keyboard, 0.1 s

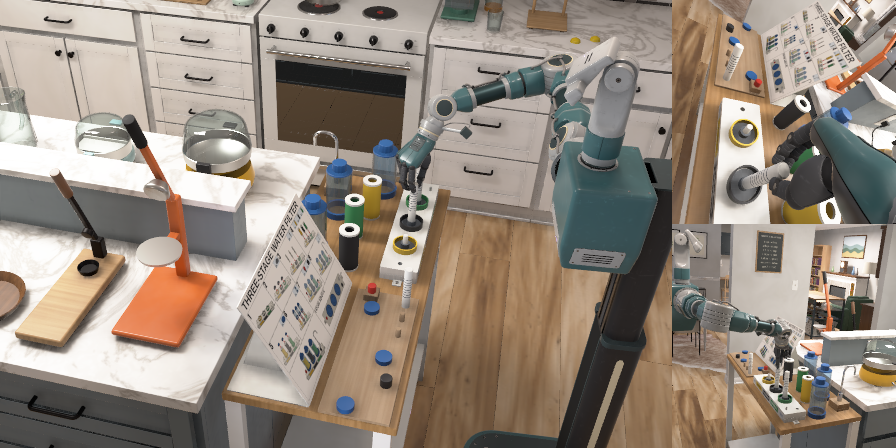R 231 1152 1703, 0 100 0, -72 -1 -69, 13, tips 15 30 125, 24 58 126, 7 59 125, -10 43 56, -22 42 50. Base. Camera 2185, 1 60 80, 100 -2 0

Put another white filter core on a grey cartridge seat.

> x13 thumb 0 -6 1 index 1 3 1 middle 0 4 1
